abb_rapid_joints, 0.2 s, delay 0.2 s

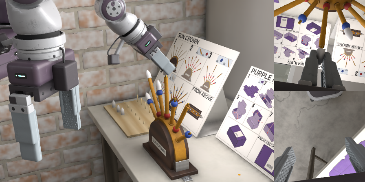R joints -17 20 17 127 0 16 17, 334 -104 1074, 0 0 -100, 0 100 0, 94. L joints 31 6 63 112 11 -40 0, 349 393 1037, 48 43 -76, -67 74 0, 13. Torso joints 872. Base. Camera 653 -516 1317, -37 86 -34, 92 38 -5
T_ROB_R: MoveAbsJ [-17.0,20.3,17.4,126.7,0.1,15.6,17.0], vmax, fine, tool0;
T_ROB_R: g_MoveTo 94.0;
T_ROB_L: MoveAbsJ [30.6,5.6,63.0,111.5,11.3,-40.3,0.2], vmax, fine, tool0;
T_ROB_L: g_MoveTo 13.0;
Set_torso [872.3];
Set_base [0.0,0.0,0.0];

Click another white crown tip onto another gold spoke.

T_ROB_R: MoveAbsJ [-17.0,20.4,17.4,126.7,0.1,15.7,16.9], vmax, fine, tool0;
T_ROB_L: MoveAbsJ [30.4,7.4,64.1,109.9,11.1,-41.5,0.6], vmax, fine, tool0;
T_ROB_L: g_MoveTo 7.0;
